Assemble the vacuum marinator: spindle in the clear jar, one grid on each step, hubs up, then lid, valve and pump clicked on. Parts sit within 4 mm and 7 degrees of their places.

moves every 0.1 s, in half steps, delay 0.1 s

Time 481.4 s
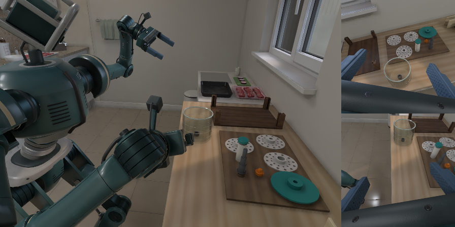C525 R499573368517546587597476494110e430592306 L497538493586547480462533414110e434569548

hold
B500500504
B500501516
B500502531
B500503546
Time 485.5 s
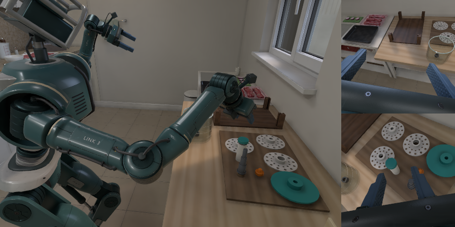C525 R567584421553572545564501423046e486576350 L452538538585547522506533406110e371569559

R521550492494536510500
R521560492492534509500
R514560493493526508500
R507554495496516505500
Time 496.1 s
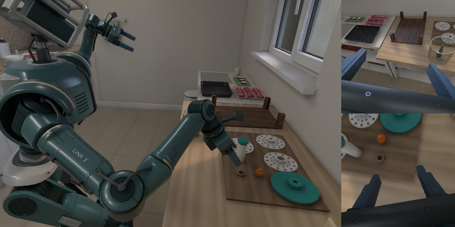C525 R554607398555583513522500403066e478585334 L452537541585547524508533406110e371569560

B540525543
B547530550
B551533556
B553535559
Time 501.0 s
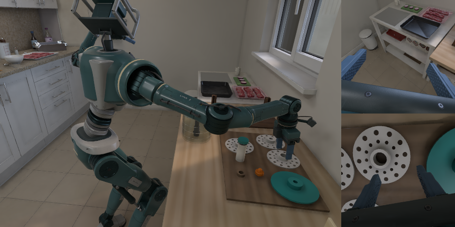C525 R617629435516599500504499400066e539576407 L436538612567547557546533418110e353569595

R485454484502504467500
R486454485502502467500
R486454485501502469500
R486458485501504472500
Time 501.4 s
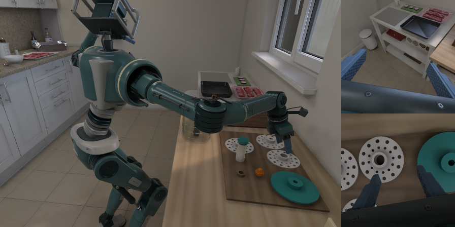C525 R614619431540592499501499400066e529565391 L435538612567547557546533418110e353569595

R489466488501502477500
R491476492502502483500
R495488496
R498496499501500498500
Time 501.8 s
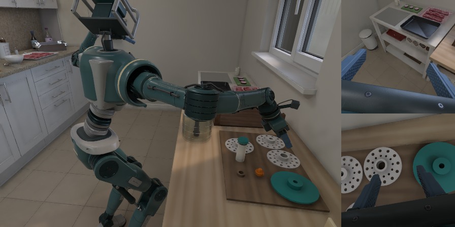C525 R612611428556583499498500400066e521553385 L435538612567547557546533418110e353569595

hold
hold
hold
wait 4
B499499505
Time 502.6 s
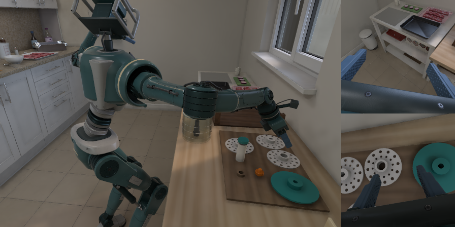C525 R611611428556583499498500400066e521552385 L435538612567547557546533418110e353569595

B498496519
R500500497 B498493536
B498492547
B498492547
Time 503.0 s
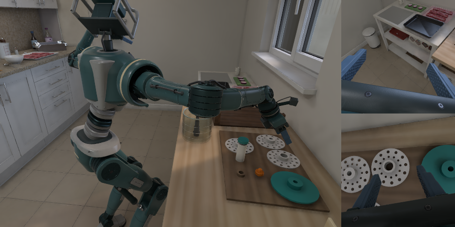C525 R615611436556583502504500400066e526552388 L429538611564547560551533420110e348569589

B498494537
R500500500 B499497518
hold
hold
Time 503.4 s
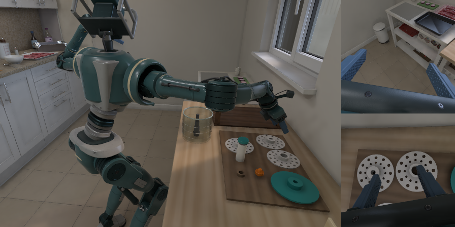C525 R620611454556583508515500401066e537552397 L416538608557547567559533426110e338569578

hold
hold
hold
R504508495499500507500
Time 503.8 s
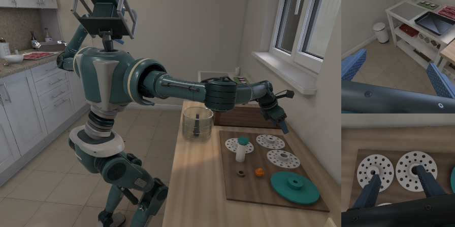C525 R619611454556583508514500401066e537552397 L416538608558547567559533426110e338569578

R505516491498502514500
R508526485497504521500
R510532482496504529500
R510536482496502531500
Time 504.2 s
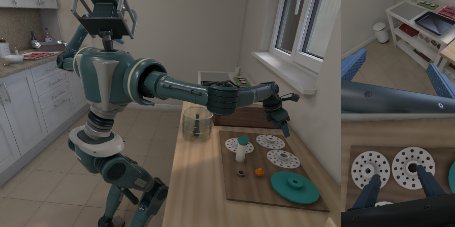C525 R621615451545589506512500401066e539556399 L416538608558547567559533426110e338569578

R510538479495502533500
R511538478495504533500
R510538479495504533500
R509542481496504531500
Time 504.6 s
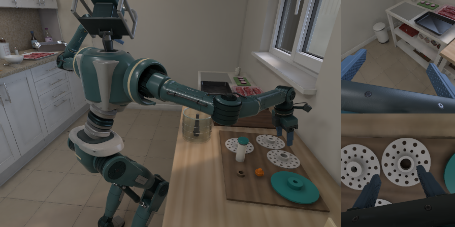C525 R623623447521598503510501401066e545567407 L416538608558547567559533426110e338569578

R507544483495504530500
R505544488496504523500
R504540493498502514500
R502524494498500506500
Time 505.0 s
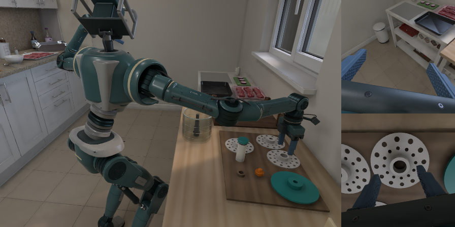C525 R624632444502600501508501400066e551576421 L416538608557547567559533426110e338569578

R500508497
hold
hold
R501512498500502500494
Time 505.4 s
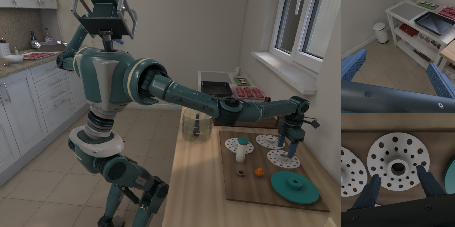C525 R624634444500600500508500400066e552577424 L416538608558547567559533426110e338569578

R501526498
R500530500
R502526501
R500516500
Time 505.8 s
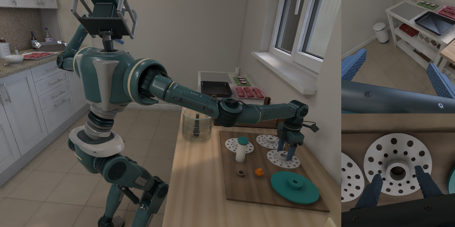C525 R624639444500600500507500400060e552578425 L416538608557547567559533426110e338569578

hold
hold
hold
R500500500500500500460
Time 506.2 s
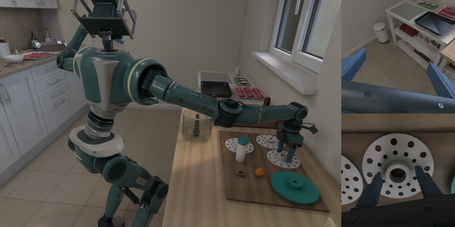C525 R624640444500600500507500400060e551579425 L416538608558547567559533426110e338569578

R500500500500500500460
R500500500500500500460
R500500500500500500460
R500500500500500500490
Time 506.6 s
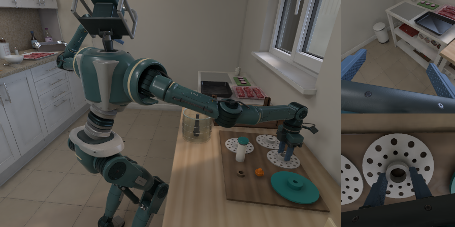C525 R624640444500600500507500400041e551579425 L416538608557547567559533426110e338569578

R500500500500500500490
R500500500500500500490
hold
R500496500
R497478503500498500500
R491458508500494500500
R470442522500490500500
R448436535500488500500
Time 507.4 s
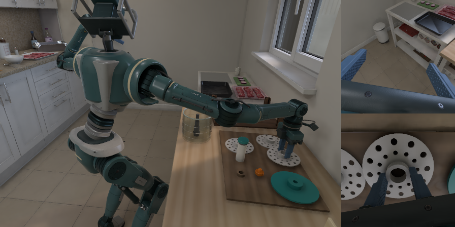C525 R623636444500600500509500400040e551578423 L416538608557547567559533426110e338569578

R433440543502486501500
R425444549502486501500
R424450550500486503500
R421454551500486503500
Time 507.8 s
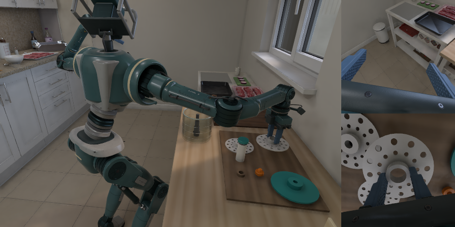C525 R610623453501600500519500402040e547571412 L416538608557547567559533426110e338569578

R418458548502488501500
R414462547502488501500
R412464546500488503500
R411468544500486503500
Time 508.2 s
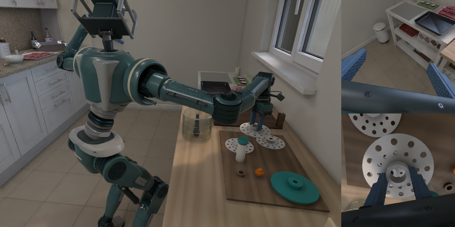C525 R593614464501600500528500404040e545566406 L416538608557547567559533426110e338569578

R409472543500488500500
R408476542500488500500
R406478540502488501500
R403482538500488503500
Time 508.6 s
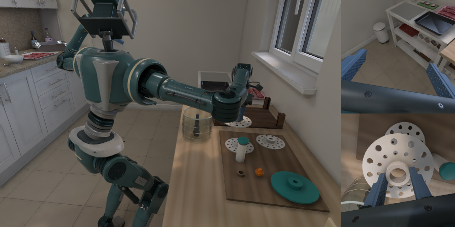C525 R574608473501600500537499407040e544564405 L416538608557547567559533426110e338569578

R403484538500488503500
R403486538502488501500
R406492535502488501500
R410498533502488501500
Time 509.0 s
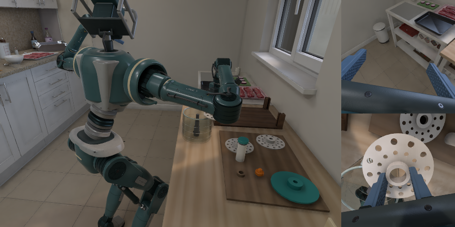C525 R553604481501600500546500411040e546567408 L416538608557547567559533426110e338569578

R431508527500490503500
R454514519499492502500
R478512510
hold
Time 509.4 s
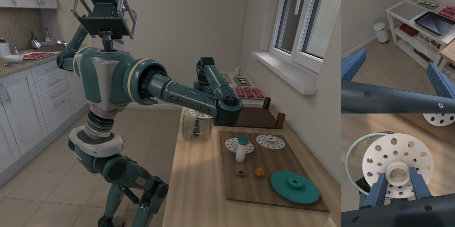C525 R538605487500600500552500415040e549573416 L416538608557547567559533426110e338569578

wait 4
R502500501
hold
hold
hold
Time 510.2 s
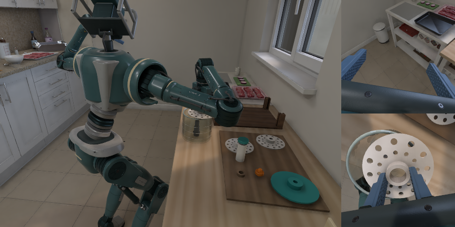C525 R538606487500600500553500415040e549574417 L416538608557547567559533426110e338569578

R496498505e503494503
R494496510e506494511
R490498518e510500522
R486504522e511504523
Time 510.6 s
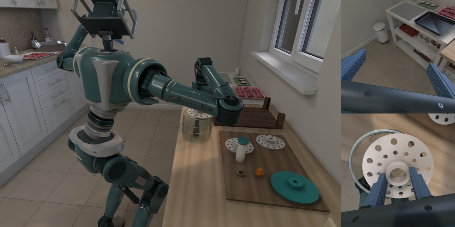C525 R537605489500600500553500415040e550573418 L416538608558547567559533426110e338569578

R485504524e512504526
R486504522e510504525
R494512513
R499522504
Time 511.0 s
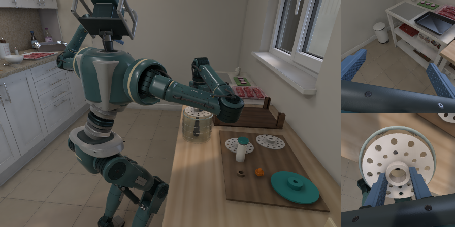C525 R534607494500600500553500415040e552574424 L416538608557547567559533426110e338569578

R500540500
R500556500
R500568500
R500570500
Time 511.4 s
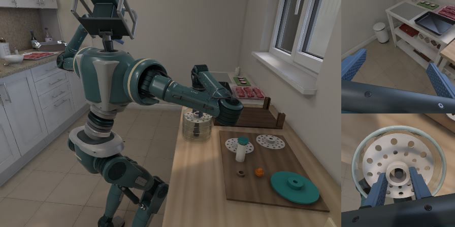C525 R534616494500600499553500415040e551576423 L416538608558547567559533426110e338569578

R500558500503500500500
R500546500
R500540500
R500540500
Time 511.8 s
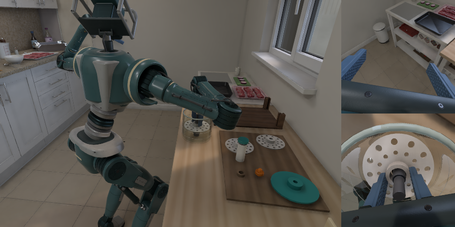C525 R534628494500600500553500415040e550579420 L416538608558547567559533426110e338569578

R500542500
R500528500
R499514502
hold
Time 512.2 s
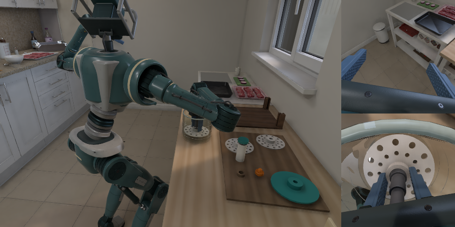C525 R534635494500600501553500415040e549581420 L416538608558547567559533426110e338569578

hold
R500502500499500502510
R500500500499500502518
hold
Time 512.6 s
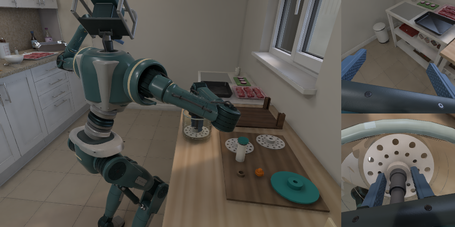C525 R534635494500600500553500415050e549581420 L416538608558547567559533426110e338569578

hold
hold
R500496500
R500478500
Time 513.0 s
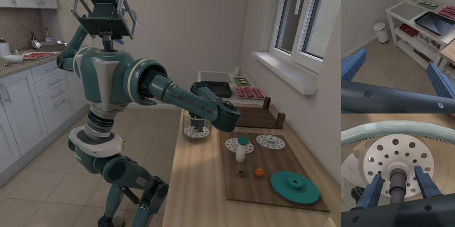C525 R534635494500600500553500415058e549581420 L416538608557547567559533426110e338569578

R500456500
R500432500
R500416500
R501406498501502498500
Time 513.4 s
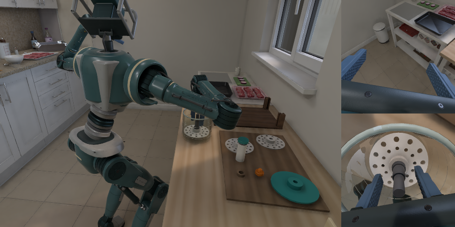C525 R534624494500600500553500415058e550579421 L416538608557547567559533426110e338569578

R507408495500504497508
R530418484501512493500
R556436472502518491500
R578466459502522489500
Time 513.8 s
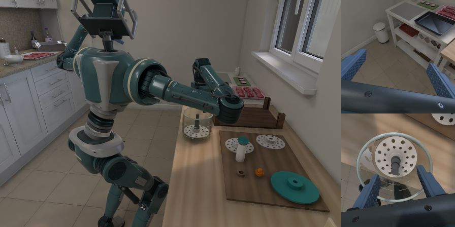C525 R538605491504600501547499412066e551573422 L416538608557547567559533426110e338569578

R588494454503524487500
R591518454505524486500
R588534454505522486500
R582548458503520487500
